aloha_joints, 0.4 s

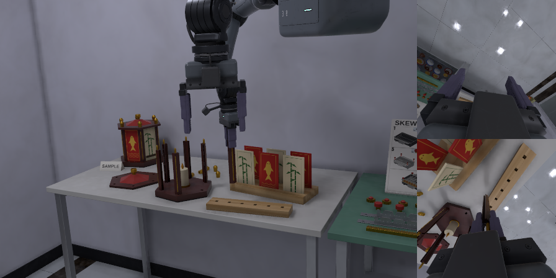R joints 1 85 -61 124 -36 -33 -73, 163 -389 235, -1 1 -100, -5 100 1, 18. L joints 115 55 -128 112 -69 7 -147, 440 330 462, 0 0 -100, 94 -34 0, 94. Torso joints 728. Base. Camera 681 1125 628, -27 -94 -23, -96 29 -5
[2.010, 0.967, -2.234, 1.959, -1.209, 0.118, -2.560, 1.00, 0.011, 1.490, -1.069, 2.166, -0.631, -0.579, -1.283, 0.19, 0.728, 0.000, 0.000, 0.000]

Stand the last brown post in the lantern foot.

[2.010, 0.967, -2.234, 1.960, -1.210, 0.118, -2.560, 1.00, 0.086, 1.508, -1.005, 1.950, -0.705, -0.362, -1.690, 0.00, 0.728, 0.000, 0.000, 0.000]
